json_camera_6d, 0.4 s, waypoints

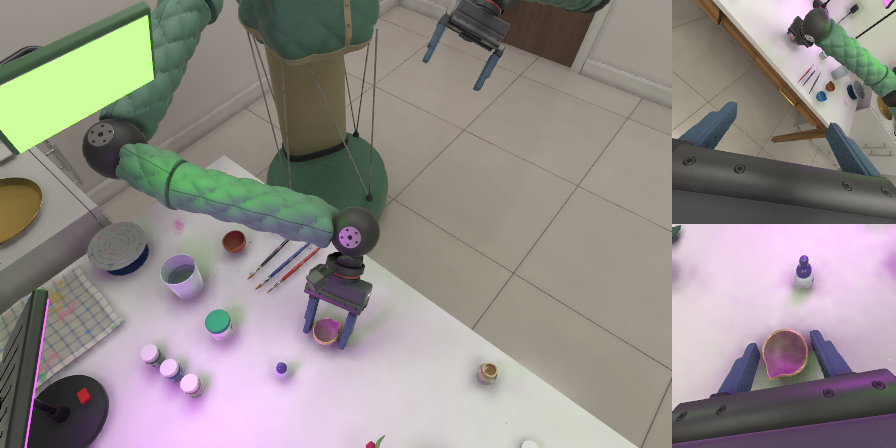R -19 206 810, -25 93 28, -90 -33 29, 63. L 239 -311 875, -44 89 14, -90 -42 -14, 110. Camera 796, -4 -59 -81
{"right": {"position": [-0.019, 0.206, 0.810], "rotation": [-0.359, 0.180, -0.916, -0.900, -0.328, 0.288], "gripper": 0.063}, "left": {"position": [0.239, -0.311, 0.875], "rotation": [0.069, 0.187, -0.980, -0.895, -0.422, -0.143], "gripper": 0.110}}

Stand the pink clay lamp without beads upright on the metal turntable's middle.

{"right": {"position": [-0.020, 0.206, 0.810], "rotation": [-0.359, 0.180, -0.916, -0.900, -0.327, 0.289], "gripper": 0.048}, "left": {"position": [0.239, -0.311, 0.875], "rotation": [0.068, 0.187, -0.980, -0.896, -0.421, -0.142], "gripper": 0.110}}
